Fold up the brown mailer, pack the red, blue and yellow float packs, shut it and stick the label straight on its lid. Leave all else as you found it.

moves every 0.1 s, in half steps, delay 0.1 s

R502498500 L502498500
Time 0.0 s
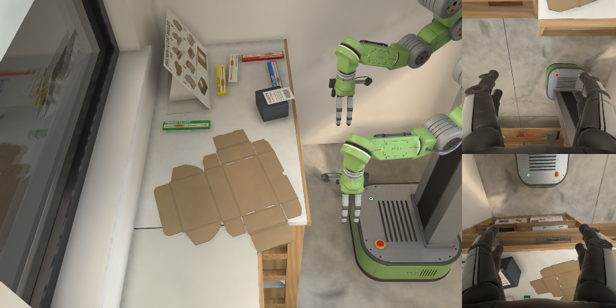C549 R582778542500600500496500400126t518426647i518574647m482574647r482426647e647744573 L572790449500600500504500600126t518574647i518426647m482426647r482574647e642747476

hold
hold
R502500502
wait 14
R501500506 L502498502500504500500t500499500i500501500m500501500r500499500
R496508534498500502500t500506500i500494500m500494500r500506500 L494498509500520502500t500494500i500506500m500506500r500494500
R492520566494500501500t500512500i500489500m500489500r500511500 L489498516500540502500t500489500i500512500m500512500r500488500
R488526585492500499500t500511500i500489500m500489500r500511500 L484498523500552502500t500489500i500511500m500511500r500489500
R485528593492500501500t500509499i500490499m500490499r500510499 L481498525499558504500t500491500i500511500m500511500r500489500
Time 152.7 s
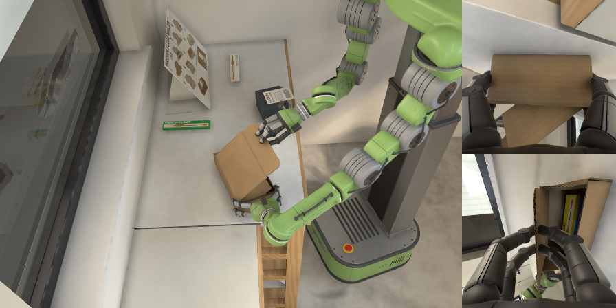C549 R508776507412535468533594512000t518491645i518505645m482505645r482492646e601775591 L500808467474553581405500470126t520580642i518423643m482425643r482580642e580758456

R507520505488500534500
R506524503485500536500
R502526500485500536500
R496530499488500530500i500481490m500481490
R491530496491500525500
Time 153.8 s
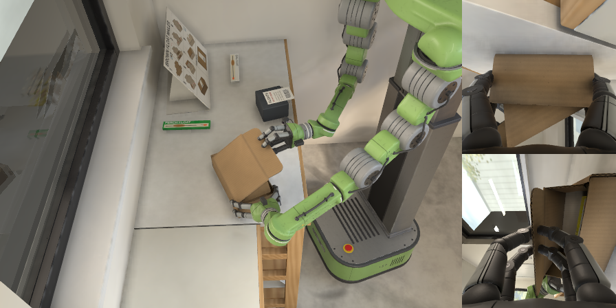C549 R508783508406494466494600498000t519491646i518504645m482504644r482491646e604780597 L500808467473553580405501468126t520582641i518425644m482427644r482582641e580758456

R481484490500500502500t500525485i500471480m500471482r500536476
R478482488497500504500
R478488488497500504500
R480500488497502504500t500525484i500471481
R480510488497502506500m500472482 Lt499475508i500542506m500527505r500465510
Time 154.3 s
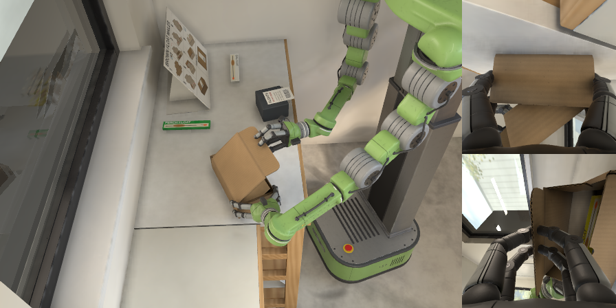C549 R505779506407491465492600497000t519491646i518503644m482503644r482491646e603780594 L499808466472553580406501467126t520583641i518425645m482427644r482583640e580758456

R484512489t500524486i500470479m500470480
hold
hold
hold
R489512496499496504500 Li500540507m500525506r500463511
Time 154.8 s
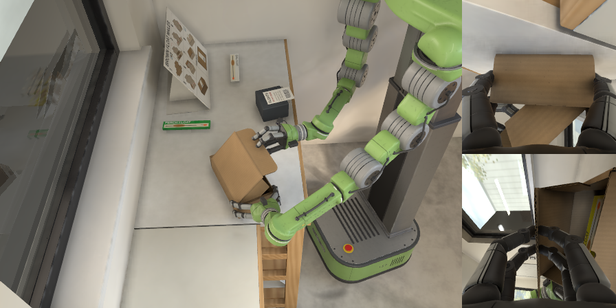C549 R503780506407488465489599496000t519491645i518504645m482504644r482492645e602781592 L499808466472553580406501467126t521583640i518426645m482428644r482583640e580758456

R483522495497492508500t500521489i500472482m500473483r500532481
R479528492497494506500t500519490i500474484m500475485r500530483
R477526492499498504500t500517491i500476484m500476485r500528484
R477524490500498502500t500516492i500476485m500476485r500526486 Lt498474509r500462511
R479522490t500515493i500476485m500476485r500526486
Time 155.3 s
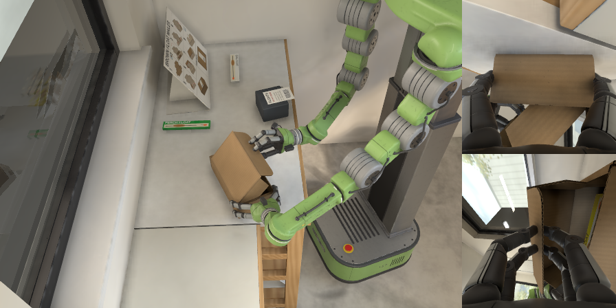C549 R499784504410481461483598492000t519492644i518506646m482506646r482491645e602783589 L499808466472553580406501467126t521582641i518425645m482427644r482583640e580758456

R485518493502500498500t500514494i500476485r500526487
R491514496t500513495r500525488
Rm500475484
Lt498473509i500540506m500524505r500461511
Rt500509496i500481489m500481489r500519492
R496512499503500492500t500503499i500493497m500493497r500507498
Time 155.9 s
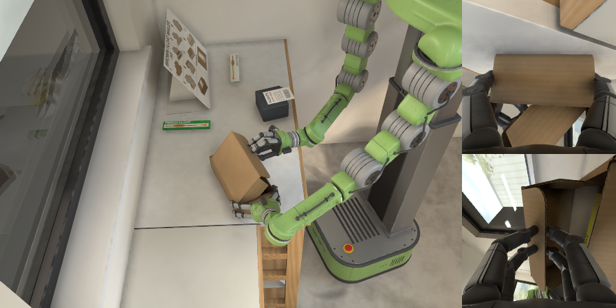C549 R498785504410480461482598491000t519493645i518507647m482507647r482490645e601783587 L499808466472553580406501466126t520582641i518425645m482427644r482583640e580758456

R498512500506500491500t500499500i500501500m500501500r500499500
R498512500506500491500t500499500
R498508500506500489500i500499499m500499499
R498506502507500485500i500499499m500499499r500501500
R500504502508500481500t500499500i500501499m500501499r500499500 Lt498473509i500539507r500460511
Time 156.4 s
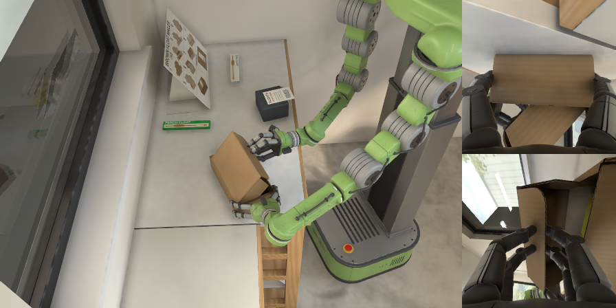C549 R498787504409487461488599495005t519489646i518510648m482510648r482487646e602782589 L499808466472553580406501466126t520582641i518425644m482427644r482582640e581758456

R500504502511500476500t500492500i500510498m500510498r500493500
R500502502514502470500t500496500i500506498m500506498r500498500
R501500504517502462500t500491500i500510499m500510499r500493500
R503498505518500455500t500490500r500493500
R504492503522500445500t500492501i500504501m500504501r500493501
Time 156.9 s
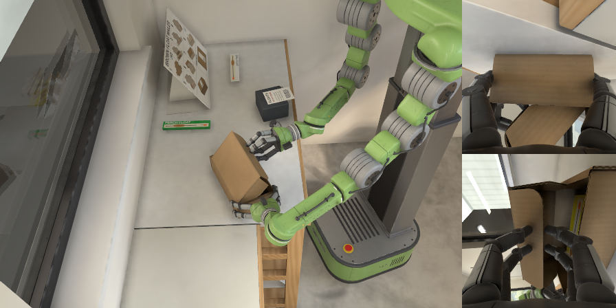C549 R498788504409516462515599507024t519480646i518519646m482519646r482478646e602777589 L499808466472553580406501466126t520582641i518425644m482427644r482582641e581758456

R504486501528500438500t500501501i500500501m500500501r500500501
R505484497528498436500t500503500i500497500m500497500r500504500 Lt498472509i501539507m501523506r501459511
R503484496525498440500t500508498i500489497m500490497r500512498
R501486496518498455500t500514496i500480493m500480493r500520494
R499488496511498472500t500516494i500477490m500477490r500523491
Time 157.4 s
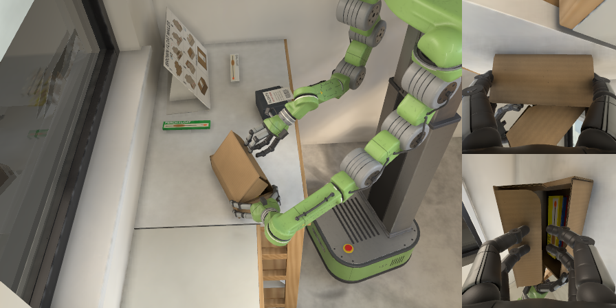C549 R500785505429564470558577525023t519479646i518518646m482518646r482478645e593770578 L499808466472553580406501467126t520581641i518424644m482426644r482582641e581758456

R498492498507498485500t500512496i500482492m500482492r500518493 Li501540507m501525505r501460510
R496496499t500505499i500492498m500492498r500509498
R496496499t499505499i500491497m500491497r500510497
R496496499t499492505i500509506m500509506r500492505
R494496499497500506500t500496505i500506505m500506505r500496505
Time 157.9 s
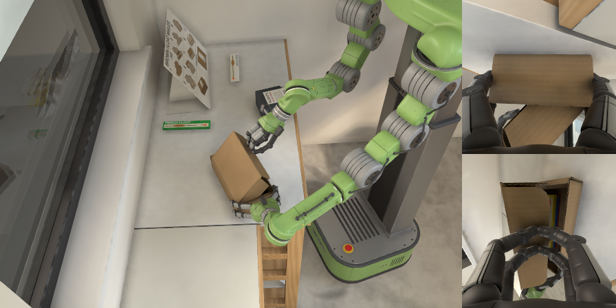C549 R499784504438574473568567530000t519492642i518504642m482504642r482493642e588767572 L499808466472553580406501467126t520581642i518424644m482426643r482581641e581758456

R494498499494500513500t500497504m500504504r500498504
R500502500489500524500t500500502r500501501
R504504503486500534500t500503499i500491496m500490496r500507497 Li501540507m501524506r501459510
R504502503489500524500t500509496i500482492m500482492r500515493
Rt500509496i500483492m500484492r500515493
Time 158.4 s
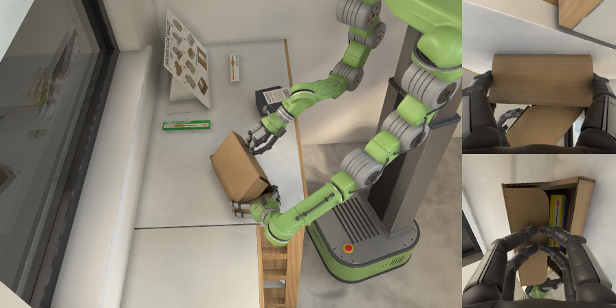C549 R499783504427561469556580524000t518492645i518508646m482508646r482492645e593771578 L499808467472553580406501467126t520581642i518424644m482426643r482581641e581758456

R500502500498500502500t500507497i500489495m500489494r500512495
Rt500505498i500492496m500491496r500509496
Rt500503499i500494497m500493497r500507497
R500500500i500495498m500494498r500506498
R498496500499500506500t500501500i500498499m500497499r500503499
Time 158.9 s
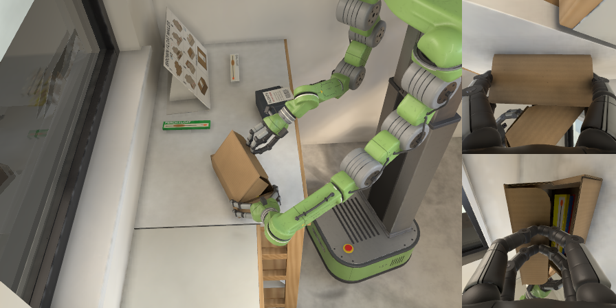C549 R499783504425557468552582522000t519493645i518505645m482505645r482493645e595771579 L499808467472553580406501467126t520581642i518423644m482426643r482581641e581758456

R498492500496502509500t500497501i500503501m500503500r500498500
R498490500t500493501i500509501m500509501r500493501
R496490499t500496501i500507501m500507501r500495501
R494492497t500493501i500512502m500512502r500492501
R494494497500500498500t500497501i500509502m500509502r500496501
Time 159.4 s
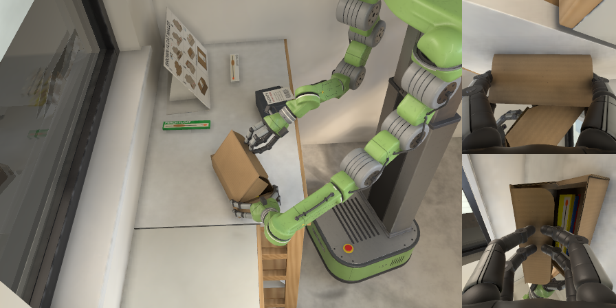C549 R498780504422553467549585521010t519486646i518513646m482513646r482487646e595772579 L499808467472553580406501467126t520581642i518423644m482425643r482581641e581758456

R496494499t500493500i500512501m500512501r500493500
R496494499500500498500t500498500i500508501m500508501r500497500
R496496499t500494499i500512500m500511500r500493500
R496496499502500498500t500497500i500508501r500496501 Lt497472508i501541507m501525506r501459510
R496496499502500498500t500494500i500511500m500510500r500494500 Li501541507m501525506r501459510
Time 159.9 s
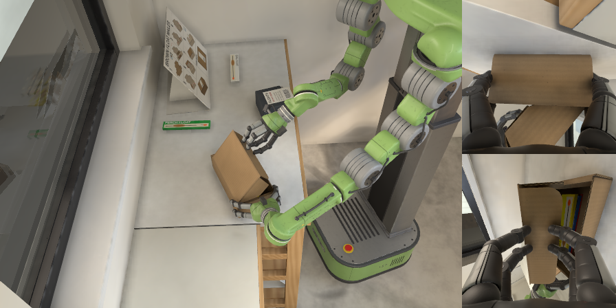C549 R497779503423555468551584521029t519479646i518524646m482524646r482479647e594771578 L499808467472553580406500467126t520580642i518423644m482425643r482581641e581758456

R496496499500500498500 Li501541507m501525506r501459510
R496496499500500498500t500494500i500510500m500508500r500493500
R496494499500500498500r500495500
R496494499500500498500t500495500i500508501m500506500r500494500
R496496499501500496500t500496500m500505500r500495500
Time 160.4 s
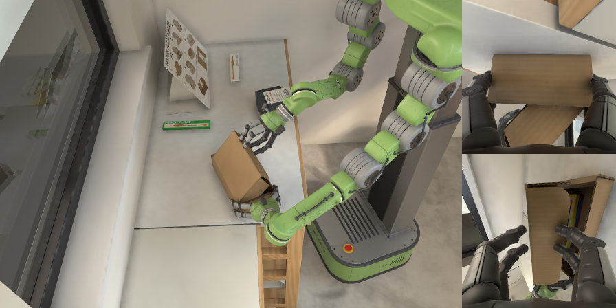C549 R496778503424557468553582522048t519471647i518535646m482535646r482471647e592770576 L499808467472553580406500467126t519580642i518423643m482425643r482580642e581758456

R491498496507500485500t500495500i500506501m500504500r500495500
R485500495514500470500t500496500i500506500m500499500r500496500
R481500492518500459500t500495500i500506500m500499500r500495500
R479502492521500451500t500496500i500505500r500496500
R479502492522500447500t500496500i500501500m500501501r500495500
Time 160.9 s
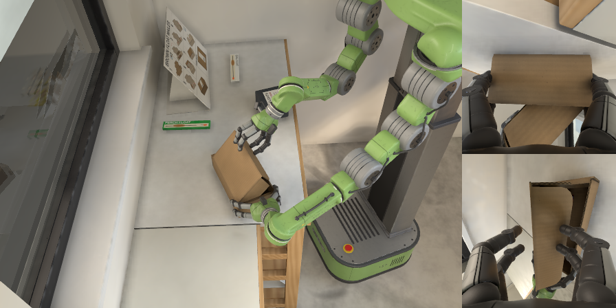C549 R493779502445581478574559531063t519464647i518543646m482538646r482464647e578762563 L499808467472553580406500467126t519580642i518423643m482425643r482580642e581758456

R479504492522500447500t500496500i500498500m500502501
R483508493522500449500i500497500
R487508496518500455500i500497500
R494504499511500474500
Ri500497500m500498500
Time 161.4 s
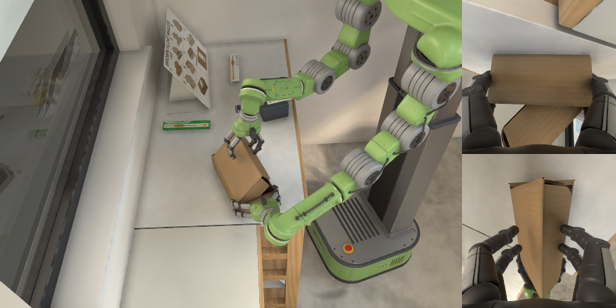C549 R490781500483598493591518538066t519460647i518542646m482542647r482461647e558745549 L499808467472553580406500467126t519579642i518422643m482424643r482580642e581758456

R502498500500500500500i500496500m500497500
R500498500
Ri500495500m500496500
R500502502
R502516502500502502500i500494500
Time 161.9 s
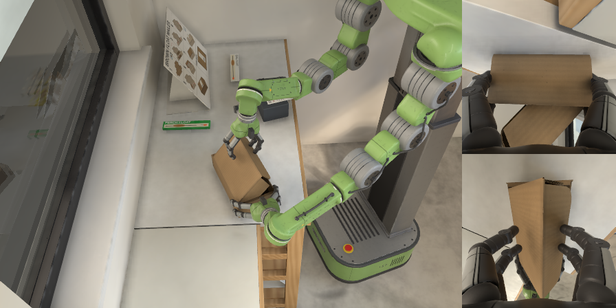C549 R490781500484599493591517538065t519460647i518542646m482541647r482461647e557745549 L499808467472553580406500467126t519579642i518422643m482424643r482580642e581758456

R504530503m500496500
R506536503
R504538503m500497500
R504538501
R504534503
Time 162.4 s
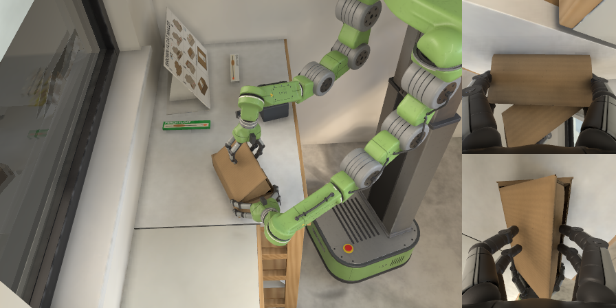C549 R491789501484599494591517537064t519460647i518540646m482540647r482461647e559749550 L499808467472553580406500467126t519579642i518422643m482424643r482580642e581758456

R504530503498502502500
R504530503 Lt499474508i501543508m501527507r501461509
R504522503500500500500t500501500
hold
Rt500505500i500492499m500492499r500509500
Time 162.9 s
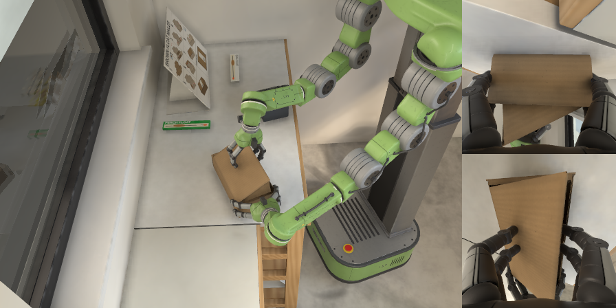C549 R491794501482598493591519537065t519459646i518541647m482541647r482458646e561753552 L499808467472553580406500467126t520580642i518422643m482425643r482580642e581758456

Rt500507500i500490499m500490499r500511500
R504512503
R515516507504500491500m500492499r500510499
R524520511507500483500i500494499m500494499 Lt499480507i500532508m500520506r500471509
R526524511507500483500t500504499i500496499m500497499r500508499 Lt500494503i500511504m500507503r500491504
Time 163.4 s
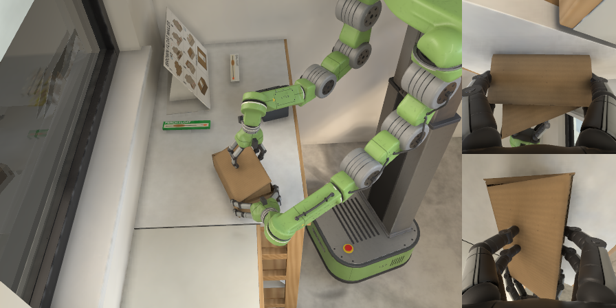C549 R493795502486599495592515537061t519460647i518537647m482537647r482457646e561752552 L500808467473553580405500468126t520579642i518422643m482424643r482579642e581758456

R523526510507500485500t500503500i500497500m500498500r500508500 Lt500501499i500500501m500500501r500501500
R517530507t500503500i500498500m500499500r500508500 Lt500501499i500499500m500500501r500501499
R509528506t500504500i500496500m500497500r500510500 Lt500501499i500500499m500500501r500501499
Rt500502500i500497500 Lt500502499i500499499m500501501r500500499
R502512502t500498500i500503500m500503500r500503500 Lt499505497i500494496m500498501r500505497
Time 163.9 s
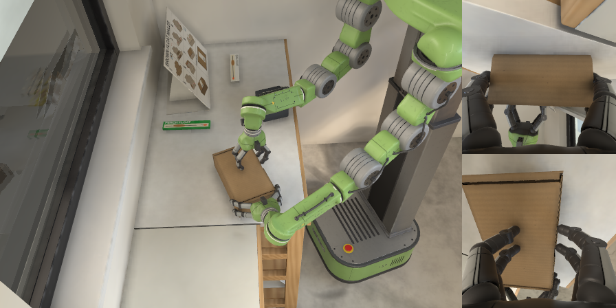C549 R497800503492600497593509537059t518463646i518537647m482537646r482460646e561753552 L500808467474553581405500469126t520583640i518419642m482419641r482584639e580758456

Rr500501501 Lt499510493i500486492m500490494r500515492
Rt500498500m500503500r500501501 Lt499513490i500482489m500481487r500520487
Rm500501500 Lt499509493i500488492m500482486r500516489
Lt499504497i500496497m500492494r500505496
R502498502500500500500 Li500501500m500501500r500499501
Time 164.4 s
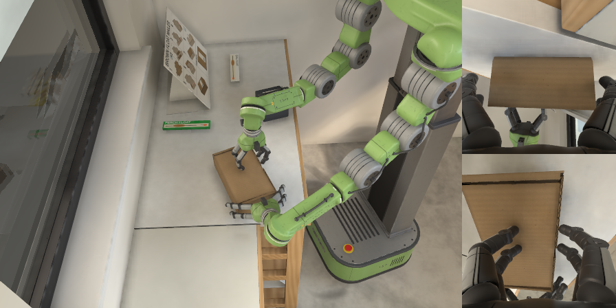C549 R496800503492600497593509537064t519460646i518540646m482540646r482461646e561753552 L500809467474553581405500469126t519597630i518402631m482401631r482604627e580758456

Ri500499500 Lm500501501r500495504
Rr500500501 Lr500495503
R502500500 Lr500495503
Lm500501500
hold
R504498501500500498500r500499500 L504500501
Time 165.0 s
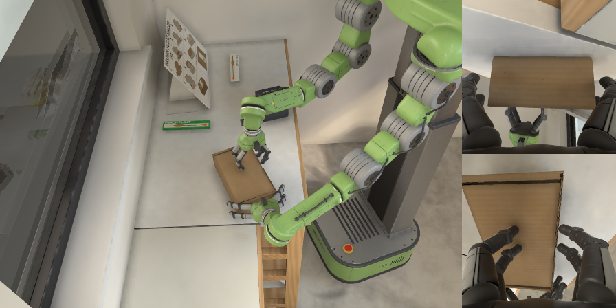C549 R496800503492600497593509537064t519460646i518540646m482540646r482461647e561753552 L500809467474553581405500469126t518597630i518404633m482403632r482597632e581758456

R504498501501498496500 L504500499
R504506501
R504512503
hold
hold
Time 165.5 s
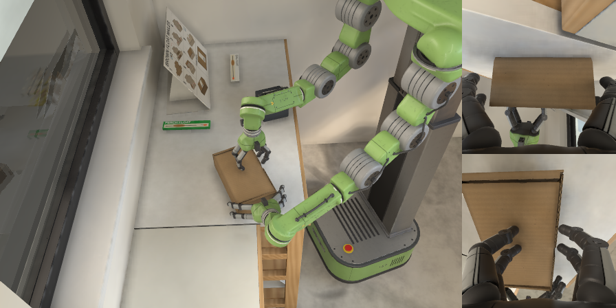C549 R497800503493600496592508538063t519460646i518540646m482540646r482460646e561753552 L500809467474553581405500469126t518597630i518404633m482405633r482597632e581758456

hold
R502510502503500496500r500501500 L500500500
hold
Rr500501501
L502500500
hold
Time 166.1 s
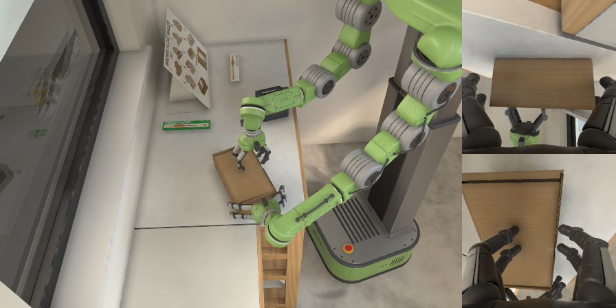C549 R497800503493600496592508537063t519460646i518540646m482540646r482460646e561753552 L501810466474553581405500469126t518597630i518404633m482405633r482597632e581758456

L502498500
hold
hold
R504496503502500500500 L496500501500494500500t500503498i500495497m500494497r500504498
R502482502500500502500t500503500i500497500m500497500r500504501 L492496501500488500500t500504497i500493496m500493496r500506497
R501468504499500506500t500508500i500492500m500492500r500509500 L500486488500490500500r500504497
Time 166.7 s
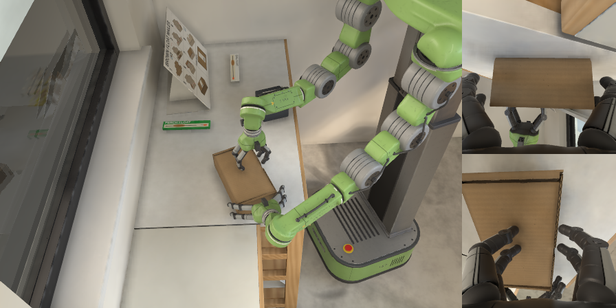C549 R497799503492600497592509538063t519460646i518540646m482540646r482460647e561753552 L500810466471553580406500466126t518599629i518401631m482400631r482600631e582759457

R504460511496500509500t500512500i500488500m500488500r500512500 L511474472498496500500t500498501i500505502m500503501r500497501
R509452520493500517500t500512500i500488500m500488500r500512500 L518462459494498497500t500491507i500513508m500510506r500489506
R509446528492500523500t500504500i500496500m500496500r500504500 L519454453489500496500t500489509i500512507m500512507r500488507
R509452526492500521500t500507498i500489497m500489497r500511497 L516450458481500492500t500488509i500512508m500512508r500487508
R506462521493500517500t500502500i500498500m500498500r500503500 L510448467474500489500t500488509i500511508m500511508r500489508
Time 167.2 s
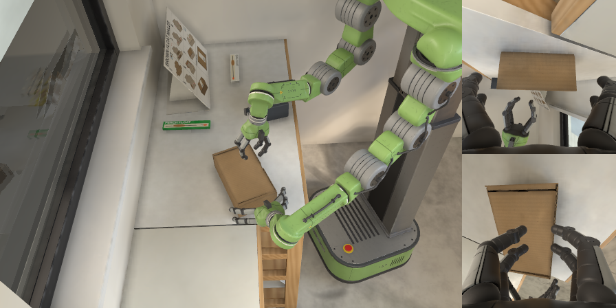C549 R497788506479597492590522537038t518474647i518527647m482528647r482473647e567754557 L502802457469557576407500463126t518593634i518409635m482407634r482593634e584757454

R504478513496500509500t500503501i500497501m500496501r500503501 L505448470470502488500t500489508i500512508m500512508r500489508
Rt500504499i500494499m500494499r500506499 L503450472468502486500t500489506i500512506m500513507r500489507
Rt500501500i500499500m500499500r500501500 L502456476472500487500t500490504i500513504m500514505r500487505
Rr500499500 L504462480477500490500t500492502i500511502m500512503r500486503
Rm500502501 L504476489485502495500t500495501i500510501m500509501r500490501
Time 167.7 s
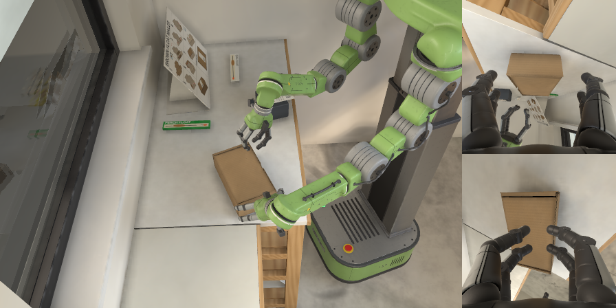C549 R498783509472595488588531536025t518479646i518520645m482520645r482480646e571755560 L504790448477578558407500462126t518574646i518427646m482426645r482575646e582749455

Ri500501501 L502490498t500496500i500512500m500511500r500489500
Lt500496500i500512500m500512500r500489500
Lt500492500i500512500m500512500r500489500
Lt500490500i500512500m500512500r500488500
Lt500490500i500512500m500512500r500488500
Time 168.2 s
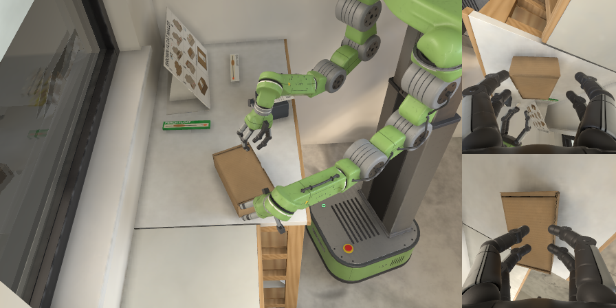C549 R498783509472595489588531536029t518478646i518523647m482522646r482478646e571755560 L504787446479582553407500463100t518563647i518447647m482446647r482555647e581747455

Lt500491500i500512500m500512500r500488500
L503498505t500491500i500512500m500512500r500488500
Lt500491500i500512500m500512500r500488500
Lt500490500i500512500m500512500r500488500
Lt500490500i500512500m500512500r500488500
